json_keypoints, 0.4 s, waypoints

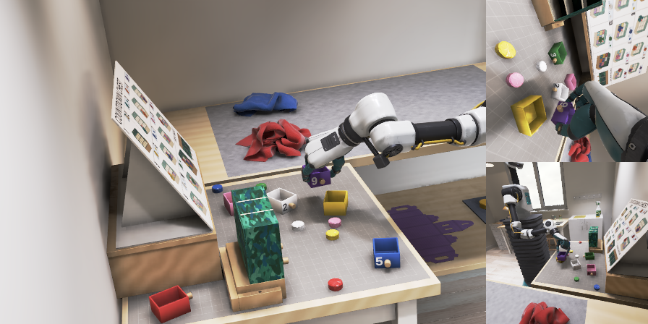R 455 -480 82, -7 -58 -81, 99 -11 0, 29, tips 15 16 124, 15 75 125, 6 45 63, -10 43 56, -22 42 51. Base. Camera 1033 877 772, -26 -88 -40, -94 33 -11
{"arm": {"points": [462.6, -409.9, 179.2, 430.5, -477.1, 82.0, 478.7, -482.5, 81.9], "thumb": [15.3, 16.2, 124.2], "index": [15.2, 74.9, 125.4], "middle": [6.2, 44.6, 62.7], "ring": [-10.1, 43.4, 56.1], "little": [-22.0, 42.1, 50.6]}, "base": [0.0, 0.0, 0.000]}

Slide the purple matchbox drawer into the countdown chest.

{"arm": {"points": [458.9, -349.6, 181.7, 467.4, -422.6, 85.4, 498.4, -411.3, 85.3], "thumb": [16.4, 34.2, 121.2], "index": [17.0, 57.7, 122.2], "middle": [6.2, 44.7, 62.7], "ring": [-10.2, 43.6, 56.0], "little": [-21.6, 42.1, 50.5]}, "base": [0.1, 0.0, -0.001]}
